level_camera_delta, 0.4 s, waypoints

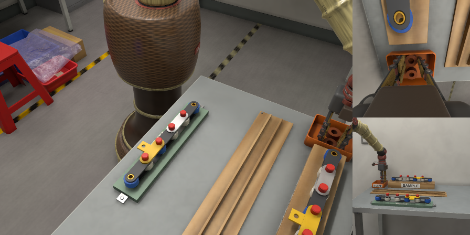R 436 672 555, 0 100 0, -84 0 54, 36. Base. Camera 1481, -1 72 70, 100 1 0

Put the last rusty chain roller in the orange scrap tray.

R500501501500500499516 B500500500
